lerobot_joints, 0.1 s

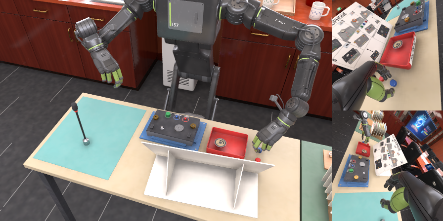R joints 53 32 -22 100 72 -100 -18, 498 -176 1084, 0 0 -100, 50 87 0, 31, tips 15 24 124, 24 70 125, 6 70 125, -10 40 66, -21 40 59. L joints 60 77 -91 81 129 -36 -70, 434 442 834, 0 0 -100, -71 71 0, 29, tips 15 -25 125, 24 -68 125, 6 -69 125, -10 -40 66, -21 -39 60. Torso joints 472. Base. Camera 1280 328 1789, -68 -25 -69, -32 95 -2
{"right_j1.pos": 53.1, "right_j2.pos": 32.5, "right_j3.pos": -21.6, "right_j4.pos": 100.0, "right_j5.pos": 72.2, "right_j6.pos": -100.1, "right_j7.pos": -18.3, "right_grip.pos": 33, "right_thumb_x.pos": 15.4, "right_thumb_y.pos": 23.6, "right_thumb_z.pos": 124.3, "right_index_x.pos": 24.0, "right_index_y.pos": 69.9, "right_index_z.pos": 125.0, "right_middle_x.pos": 6.0, "right_middle_y.pos": 69.9, "right_middle_z.pos": 125.2, "right_ring_x.pos": -10.0, "right_ring_y.pos": 40.3, "right_ring_z.pos": 66.3, "right_little_x.pos": -21.2, "right_little_y.pos": 39.6, "right_little_z.pos": 59.2, "left_j1.pos": 59.9, "left_j2.pos": 77.0, "left_j3.pos": -91.3, "left_j4.pos": 80.6, "left_j5.pos": 129.3, "left_j6.pos": -36.4, "left_j7.pos": -69.8, "left_grip.pos": 30, "left_thumb_x.pos": 14.8, "left_thumb_y.pos": -24.6, "left_thumb_z.pos": 124.6, "left_index_x.pos": 24.1, "left_index_y.pos": -68.5, "left_index_z.pos": 125.4, "left_middle_x.pos": 6.1, "left_middle_y.pos": -69.1, "left_middle_z.pos": 125.1, "left_ring_x.pos": -10.0, "left_ring_y.pos": -40.3, "left_ring_z.pos": 66.2, "left_little_x.pos": -21.2, "left_little_y.pos": -39.0, "left_little_z.pos": 59.5, "t1.pos": 472.3, "forward.pos": 0.0, "left.pos": 0.0, "turn_left.pos": 0.0}

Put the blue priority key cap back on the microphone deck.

{"right_j1.pos": 53.1, "right_j2.pos": 32.5, "right_j3.pos": -21.6, "right_j4.pos": 100.0, "right_j5.pos": 72.2, "right_j6.pos": -100.1, "right_j7.pos": -18.3, "right_grip.pos": 33, "right_thumb_x.pos": 15.5, "right_thumb_y.pos": 23.5, "right_thumb_z.pos": 124.4, "right_index_x.pos": 23.6, "right_index_y.pos": 69.3, "right_index_z.pos": 125.1, "right_middle_x.pos": 6.0, "right_middle_y.pos": 69.2, "right_middle_z.pos": 125.2, "right_ring_x.pos": -10.0, "right_ring_y.pos": 40.3, "right_ring_z.pos": 66.4, "right_little_x.pos": -21.7, "right_little_y.pos": 39.6, "right_little_z.pos": 58.6, "left_j1.pos": 60.1, "left_j2.pos": 76.9, "left_j3.pos": -91.4, "left_j4.pos": 80.8, "left_j5.pos": 128.8, "left_j6.pos": -36.3, "left_j7.pos": -69.2, "left_grip.pos": 30, "left_thumb_x.pos": 14.7, "left_thumb_y.pos": -24.7, "left_thumb_z.pos": 124.6, "left_index_x.pos": 24.1, "left_index_y.pos": -68.4, "left_index_z.pos": 125.4, "left_middle_x.pos": 6.1, "left_middle_y.pos": -69.1, "left_middle_z.pos": 125.1, "left_ring_x.pos": -10.0, "left_ring_y.pos": -40.6, "left_ring_z.pos": 66.0, "left_little_x.pos": -20.9, "left_little_y.pos": -39.0, "left_little_z.pos": 59.6, "t1.pos": 472.3, "forward.pos": -0.1, "left.pos": -0.1, "turn_left.pos": 0.0}
